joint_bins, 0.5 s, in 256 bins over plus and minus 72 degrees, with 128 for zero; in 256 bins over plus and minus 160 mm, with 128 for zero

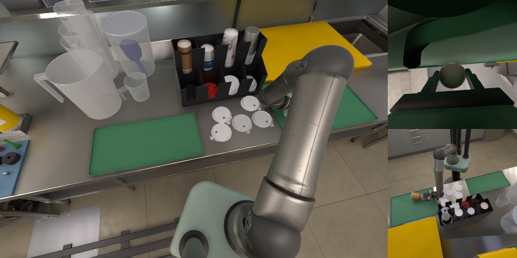R joints -1 54 4 100 -91 69 -28, 612 -166 35, 23 -90 -37, 97 25 0, 63. Torso joints 498. Base. Head 20 60. Camera -5 173 672, 46 17 -87, 35 -94 0

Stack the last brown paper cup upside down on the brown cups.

130 121 131 128 136 127 119 122 128 128 128 128 128 128
